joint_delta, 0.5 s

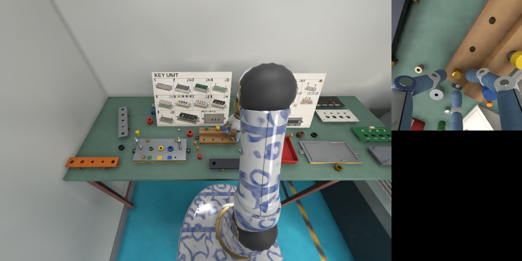R joints -13 26 -23 113 14 44 -20, 473 -46 59, -1 0 -100, 100 3 -1, 34, tips 0 -25 146, 21 12 146, -22 12 147. Torso joints 520. Base. Camera 15 151 688, 61 0 -79, 0 -100 0

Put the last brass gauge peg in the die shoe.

R509523511507513470491490t500504500i496497499m506497499 B500500500
